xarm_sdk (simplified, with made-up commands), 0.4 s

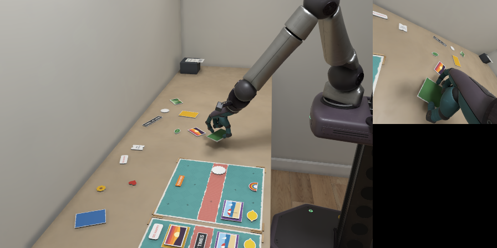R 478 190 823, -4 1 -100, 89 -45 -4, 33, tips 16 15 111, 15 79 112, 6 45 63, -10 43 57, -22 42 51. Base. Camera 169 1287 1439, 33 -83 -45, -93 -37 -2
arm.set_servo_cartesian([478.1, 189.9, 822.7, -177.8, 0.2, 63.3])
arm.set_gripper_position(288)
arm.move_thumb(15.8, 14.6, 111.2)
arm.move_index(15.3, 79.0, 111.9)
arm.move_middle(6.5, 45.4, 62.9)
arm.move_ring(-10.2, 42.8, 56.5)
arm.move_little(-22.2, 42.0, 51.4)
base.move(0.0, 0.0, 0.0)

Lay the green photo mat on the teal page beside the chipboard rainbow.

arm.set_servo_cartesian([413.8, 317.0, 815.4, -177.4, 0.1, 80.4])
arm.set_gripper_position(153)
arm.move_thumb(15.4, 20.1, 110.6)
arm.move_index(16.1, 72.9, 110.4)
arm.move_middle(6.5, 45.5, 62.9)
arm.move_ring(-10.3, 42.9, 56.3)
arm.move_little(-21.7, 41.6, 51.8)
